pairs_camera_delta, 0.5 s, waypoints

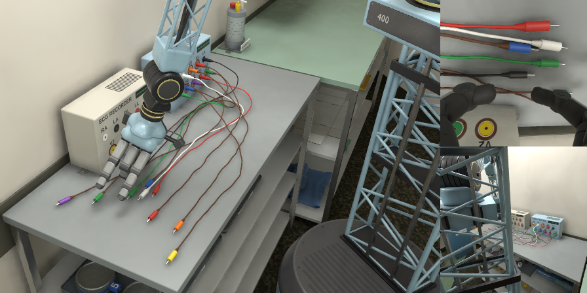R -232 61 1209, -36 78 51, -28 44 -86, 45, tips 0 -35 158, 30 125 157, 0 33 160, -30 124 157. Base. Camera 790, 4 -82 -57

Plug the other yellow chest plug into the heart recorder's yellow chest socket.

position x=-1 y=+10 z=+8 rotation rx=+0.0 ry=+0.1 rz=+0.0 grip=+1 thumb thumb_x=+0 thumb_y=+0 thumb_z=+0 index index_x=+0 index_y=+0 index_z=+0 middle middle_x=+0 middle_y=+0 middle_z=+0 ring ring_x=+0 ring_y=+0 ring_z=+0 | base forward=+0 left=+0 turn_left=+0.0
